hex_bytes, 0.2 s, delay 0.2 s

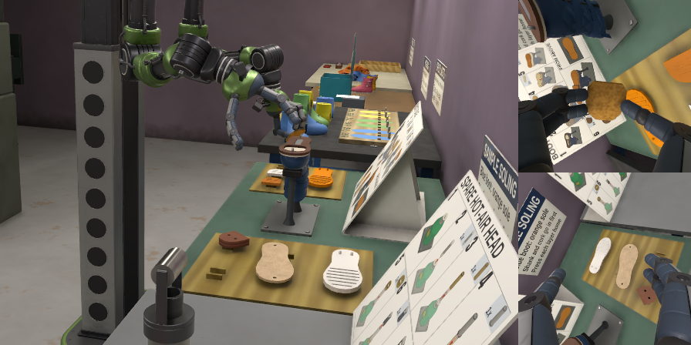R 27 259 1257, 47 71 -53, -88 36 -30, 113, tips 0 -66 146, 12 64 147, -12 64 147. L 123 371 1748, 52 71 -48, -35 69 64, 40, tips 0 29 129, 12 -28 131, -12 -29 131. Base. Camera 1305, 1 27 96, 100 -5 0

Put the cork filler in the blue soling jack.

7548AF9C97F083E81743C80080C80380082C8048008248047E46F87297A482E92ACC5800800800800800800800800800800800800
